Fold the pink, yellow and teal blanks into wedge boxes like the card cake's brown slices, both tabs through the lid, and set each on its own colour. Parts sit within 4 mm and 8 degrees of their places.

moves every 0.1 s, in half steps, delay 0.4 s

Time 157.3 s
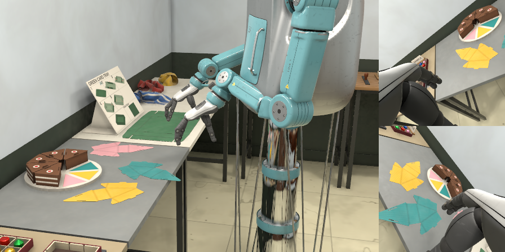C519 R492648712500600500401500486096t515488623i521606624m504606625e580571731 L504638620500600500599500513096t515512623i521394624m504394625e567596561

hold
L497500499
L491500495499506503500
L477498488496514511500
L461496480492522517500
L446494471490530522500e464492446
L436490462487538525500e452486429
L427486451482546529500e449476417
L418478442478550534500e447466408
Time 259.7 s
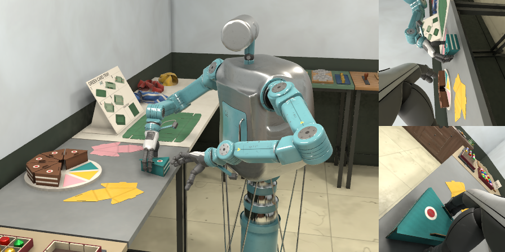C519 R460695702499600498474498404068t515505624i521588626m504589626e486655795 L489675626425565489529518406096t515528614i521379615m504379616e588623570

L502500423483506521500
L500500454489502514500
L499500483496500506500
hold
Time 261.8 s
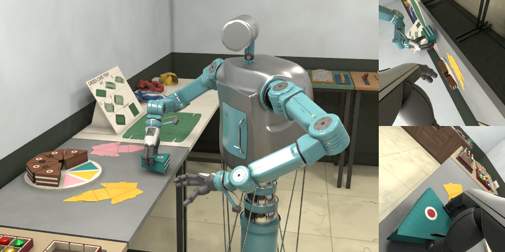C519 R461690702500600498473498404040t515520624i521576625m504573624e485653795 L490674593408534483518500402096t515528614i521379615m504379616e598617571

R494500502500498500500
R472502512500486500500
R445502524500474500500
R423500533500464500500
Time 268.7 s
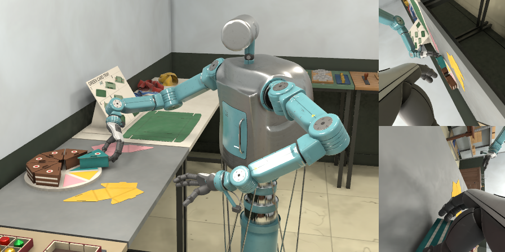C519 R412692720452581467563505423063t515508624i521586626m504586625e478649789 L490674593408534483518500402096t515528614i521379615m504379616e598617571

R478500485
R480500489
R485500491
R491500495
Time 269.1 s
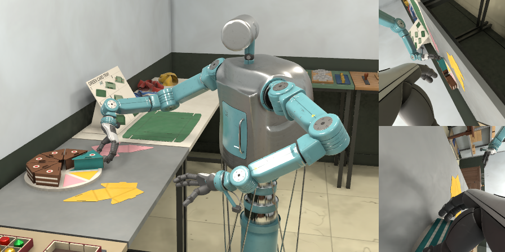C519 R407692716452581467563505423063t515508624i521586626m504586625e474649783 L490674593408534483518500402096t515528614i521379615m504379616e598617571

R497500497
hold
hold
R516494511
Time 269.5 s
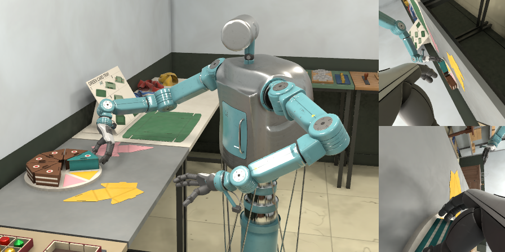C519 R403692714452581467562505422063t515508624i521586626m504586625e472648778 L490674593408534483518500402096t515528614i521379615m504379616e598617571

R534484522t500494500i500506500m500506500
R548460529t500488500i500511500m500512500
R552438530t501486500i500514500m500516500e525478572
R554424529501502497500t500485498i500511499m500515500
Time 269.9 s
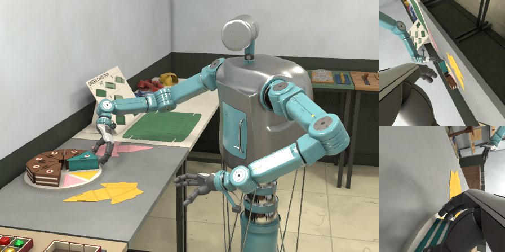C519 R403692714452581467562505422063t515508624i521586626m504586625e471648777 L490674593408534483518500402096t515528614i521379615m504379616e598617571

R558422529502506490500i500507499m500510500
R571432524506514478500i500505499
R582448519510524467500t500498500
R588464516513528460500
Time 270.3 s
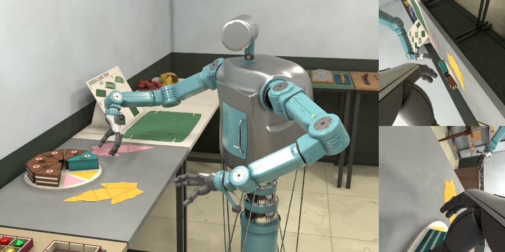C519 R413682720452581468562506422089t515495624i521599626m504599625e476646790 L490674593408534483518500402096t515528614i521379615m504379616e598617571

R588470516512530458500
R588472516512532458500
R587474515515532459500
R580478513514528461500
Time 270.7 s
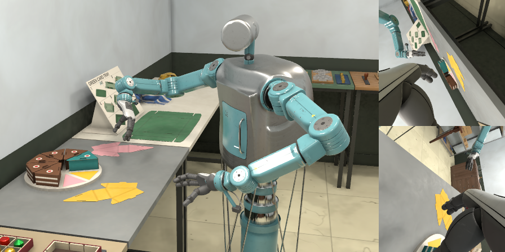C519 R427670725460589476554502416096t515488623i521605624m504606625e481639802 L490674593408534483518500402096t515528614i521379615m504379616e598617571

R566482511510524467500
R538488507505514481500
hold
R500500500501500497500
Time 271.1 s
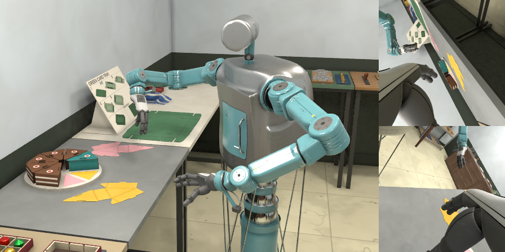C519 R449664730488599494531498405096t515488623i521604625m504606625e485632809 L490674593408534483518500402096t515528614i521379615m504379616e598617571

hold
hold
B501501500
B506508500
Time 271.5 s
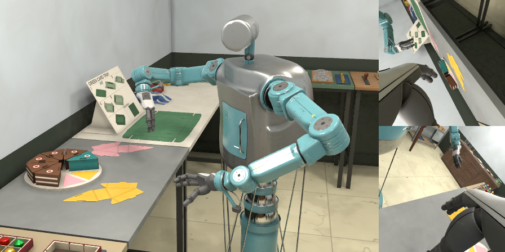C519 R456662731499600498522499402096t515488623i521604625m504606625e487628812 L490674593408534483518500402096t515528614i521379615m504379616e598617571

B515519500
B525530500
B530536499
B529536499
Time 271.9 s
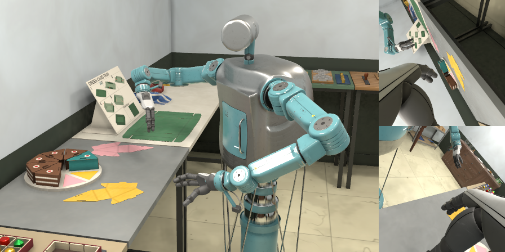C519 R456662731500600499522499402096t515488623i521604625m504606625e487629812 L490674593408534483518500402096t515528614i521379615m504379616e598617571

B523528500
B513516500
hold
hold
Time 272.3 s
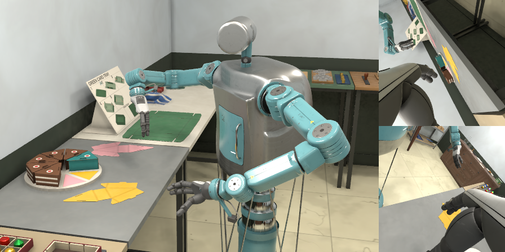C519 R451662714500600499522499402096t515488623i521604625m504606625e483629798 L484675576408534483518500402096t515528614i521379615m504379616e593617557

hold
hold
hold
hold
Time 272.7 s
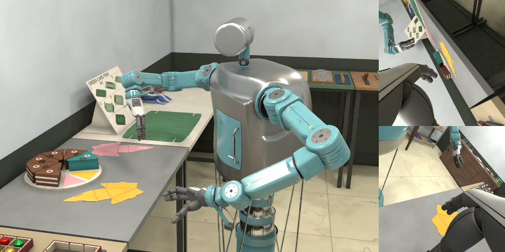C519 R449662706500600499522499402096t515488623i521604625m504606625e479629787 L482675568408534483518500402096t515528614i521379615m504379616e590617546

hold
R488502481500518500500
R473504462500538500500
R462504449500552500500
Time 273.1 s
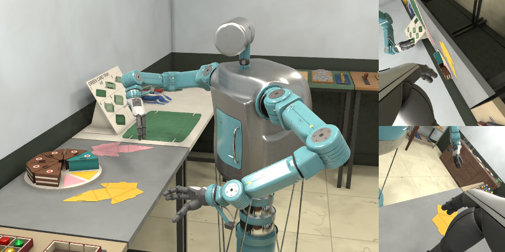C519 R449662707500600499522499402096t515488623i521604625m504606625e480629788 L482674569408534483518500402096t515528614i521379615m504379616e590617547

R457504442500558500500
R459504440498562501500
R459504440498562501500
R457506440498562501500
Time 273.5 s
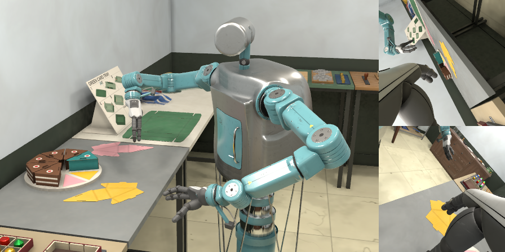C519 R445662702500600499504499400096t515488623i521604625m504606625e478630786 L482674569408534483518500402096t515528614i521379615m504379616e590617547

R457508440500562500500
R460512443500562500500
R464516446501562502500
R468520446501562502500
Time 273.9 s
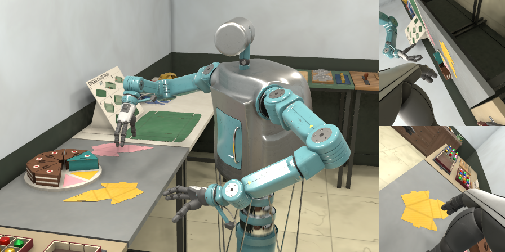C519 R437663689500600499460499408096t515488623i521604625m504606625e472636777 L482674569408534483518500402096t515528614i521379615m504379616e590617547

R471524447501562502500
R471528449501560502500
R473532453500560500500
R475532452500562500500
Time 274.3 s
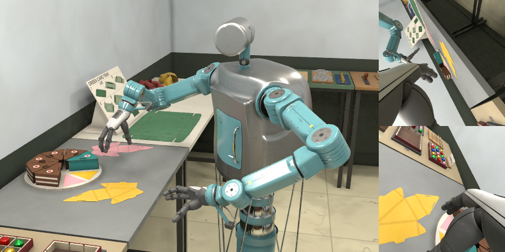C519 R428666677499600499424499435096t515488623i521604625m504606625e465642762 L482674569408534483518500402096t515528614i521379615m504379616e590617547

R476536454501562502500
R478552459501558502500
R483570470501554502500
R492580486501540502500
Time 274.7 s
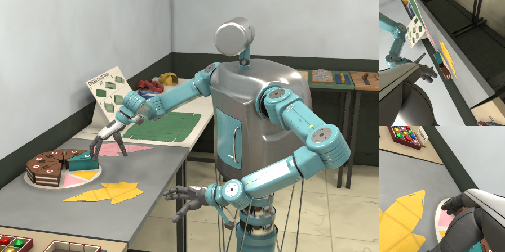C519 R422672667499600499403499474096t515488623i521604625m504606625e462648743 L482674569408534483518500402096t515528614i521379615m504379616e590617547

R500578500500524500500e517524484
R501550506500510500500
hold
R500502500
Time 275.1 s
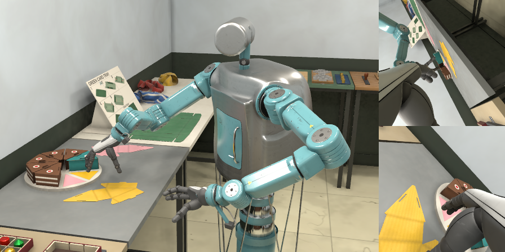C519 R418684659499600500401499516096t515488623i521604625m504606625e464652725 L482674569408534483518500402096t515528614i521379615m504379616e590617547

hold
R500504500
R500520500
R501536497
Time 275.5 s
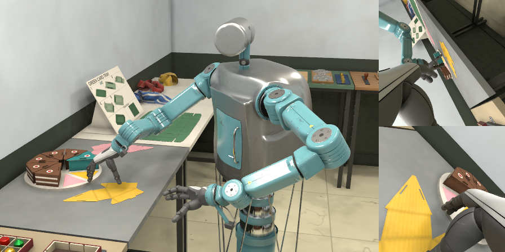C519 R418692660499600500403499523096t515488623i521604625m504606625e466656723 L482674569408534483518500402096t515528614i521379615m504379616e590617547

R501536497
R500526500
R500512500
hold
hold
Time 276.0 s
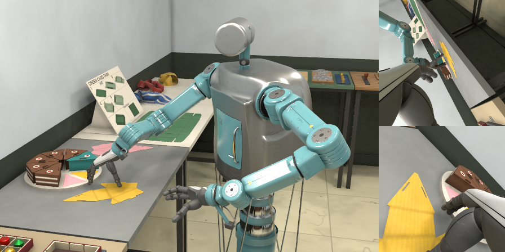C519 R418695660499600500403499522096t515488623i521604625m504606625e467657723 L482674569408534483518500402096t515528614i521379615m504379616e590617547

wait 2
R502504499500498500500
R506504498500490500500t501500500
R511504495500478500500
R517504493500470500500
R518504492500466500500
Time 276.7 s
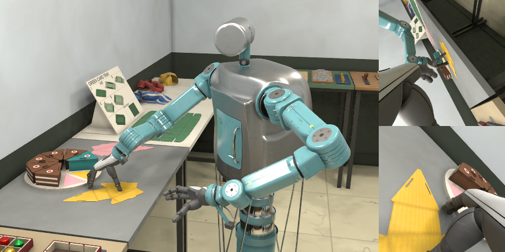C519 R418699659498600500403498522096t515488623i521604625m504607625e468658723 L482674569408534483518500402096t515528614i521379615m504379616e590617547

R520504491500466500500m501499500
R520506491502464499500
R520506491502464499500t499499500
R523504492500464500500
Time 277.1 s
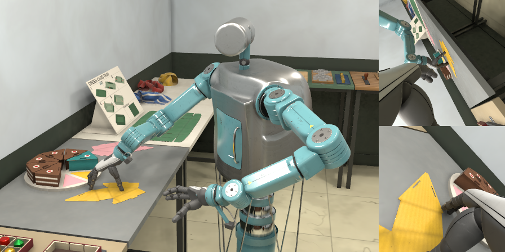C519 R420700658498600500400498509096t516488623i521604625m504607625e468659726 L482674569408534483518500402096t515528614i521379615m504379616e590617547

R525504493499464498500
R525506493499464498500t499500500i500502499m500499501
R525506493500464500500
R527506493500462500500t499501500m500498501
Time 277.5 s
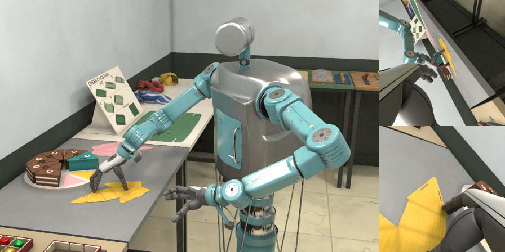C519 R424700656498600500401498484096t516488623i521604625m504607625e468659731 L482674569408534483518500402096t515528614i521379615m504379616e590617547

R528506494500462500500i500503499
R530506494501464497500i500504498
R531506495501464497500m500497500
R532506497499464498500i500502499
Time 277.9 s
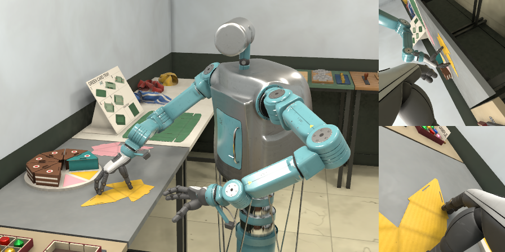C519 R429700655498600499409498460096t515487623i521604625m504607625e468658737 L482674569408534483518500402096t515528614i521379615m504379616e590617547

R534506498499464498500i500502499
R534506498502462499500t500502500i501503499
R534506498502462499500t500502501m501498501
R534506498501464497500i501504499
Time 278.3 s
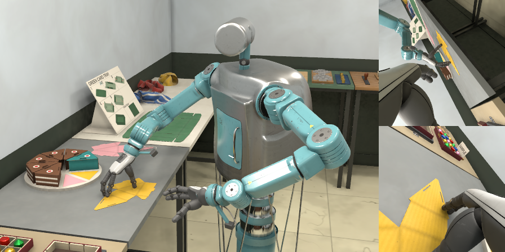C519 R435700653498600499422498437096t515487623i521604625m504607625e467657741 L482674569408534483518500402096t515528614i521379615m504379616e590617547

R535506500501464497500t501502501
R536506502502464499500t501502500
R537506504500464500500t501502500i499500500m502497501
R537506504499464498500i500499500
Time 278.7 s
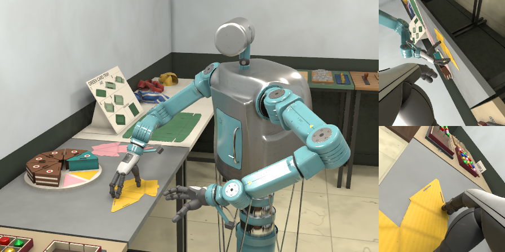C519 R441700652498600499441498419096t515487622i521604625m503607625e467655745 L482674569408534483518500402096t515528614i521379615m504379616e590617547

R537504506501464497500t500503500
R537504506502462499500m501496500
R538506507502462499500t500504500
R536506508501464497500t500505501
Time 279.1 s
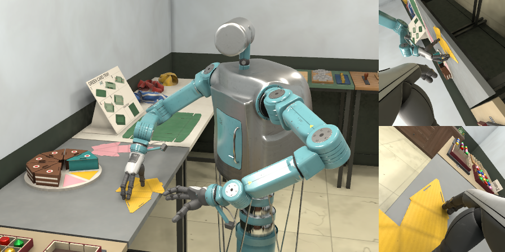C519 R448700652498600499460498408096t515488623i522607624m504607625e466653748 L482674569408534483518500402096t515528614i521379615m504379616e590617547

R536504508499464498500
R537504510500464500500t500504501m500495501
R538504512500464500500m500495501
R536504513499464498500m500495501
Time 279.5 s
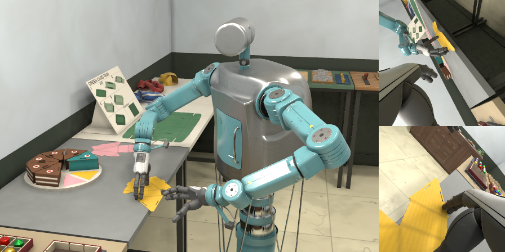C519 R456700653499600498489498401096t516489622i521606624m505607625e465651750 L482674569408534483518500402096t515528614i521379615m504379616e590617547

R537504515499464498500
R537506515502464499500m501495501
R538506516502462499500
R536504517503462501500
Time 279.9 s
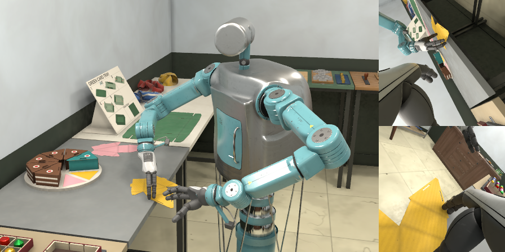C519 R464700655499600498514499401096t516490622i521606624m504607625e464649751 L482674569408534483518500402096t515528614i521379615m504379616e590617547

R536504517503464501500m500495501
R536504517502464499500m500496501
R535504520502464499500
R533504521500464500500m500498500
